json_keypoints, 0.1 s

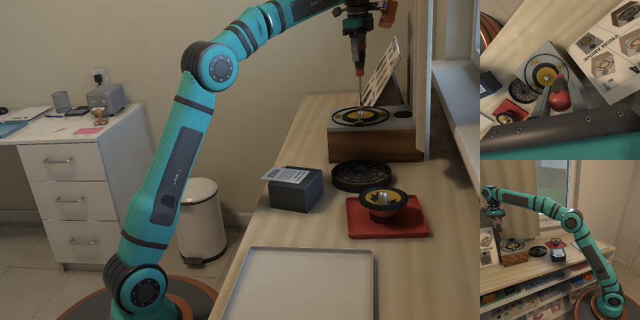R 598 668 299, 0 0 -100, 39 92 0, 31. Camera 740 -870 641, -33 86 -39, 94 30 -13
{"arm": {"points": [598.2, 667.9, 418.8, 588.1, 644.4, 298.8, 607.9, 691.9, 298.9]}}

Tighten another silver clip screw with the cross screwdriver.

{"arm": {"points": [598.6, 668.4, 416.1, 585.5, 652.2, 296.1, 611.3, 684.9, 296.1]}}
